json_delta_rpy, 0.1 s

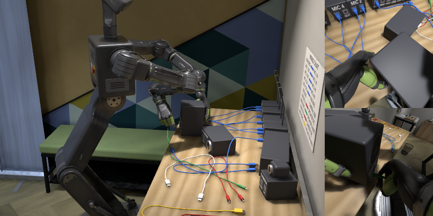R 328 -35 27, 40 -12 -91, -26 -96 2, 0, tips 15 44 104, 20 50 107, 6 45 61, -10 43 56, -22 42 51. L 439 -40 66, -60 -14 -78, -70 57 44, 70, tips 16 -4 125, 24 -91 125, 6 -88 125, -10 -40 66, -21 -39 60. Base. Camera -277 -1715 794, 29 89 -35, 95 -31 0

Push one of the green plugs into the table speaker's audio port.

{"right": {"position": {"x": -2.2, "y": 0.8, "z": -1.6}, "rotation": {"roll": 0.0, "pitch": 0.0, "yaw": 0.4}}, "left": {"position": {"x": 3.0, "y": -0.4, "z": 0.8}, "grip": 0.54}}
